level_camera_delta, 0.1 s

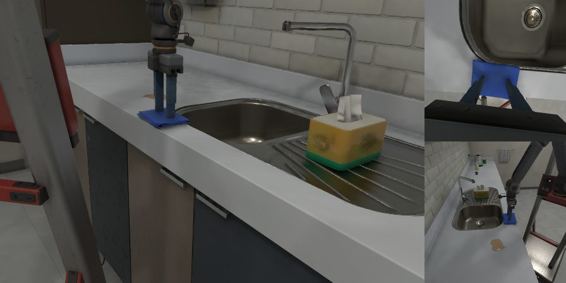R -123 304 1065, 0 100 0, 55 0 -83, 61. Camera 1193, 2 35 94, 100 -5 0

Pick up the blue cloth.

R500505501
